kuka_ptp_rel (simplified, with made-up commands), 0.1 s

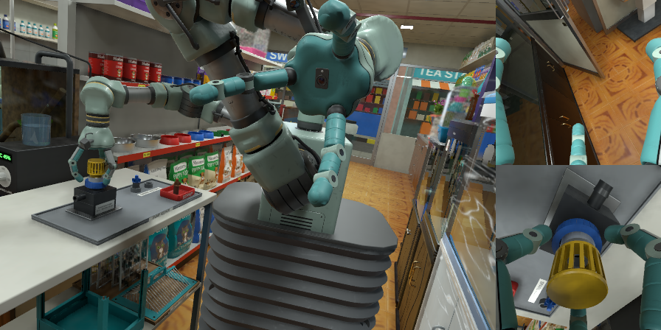R joints 106 3 -107 57 -101 104 -147, 597 -10 117, 0 0 -100, 97 -25 0, 64, tips 0 -40 146, 34 20 146, -35 20 146. L joints 139 14 26 144 47 127 112, 68 552 418, 37 87 -34, 92 -39 0, 142, tips 0 82 147, 71 -41 147, -71 -41 147. Torso joints 295. Base. Camera 49 831 433, 13 -96 -23, -98 -17 14

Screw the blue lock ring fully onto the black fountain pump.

R: PTP_REL {A1 -0.08, A2 -0.12, A3 -0.04, A4 -0.05, A5 0.02, A6 -0.13, A7 -0.28}
R: GRIP(64.9)
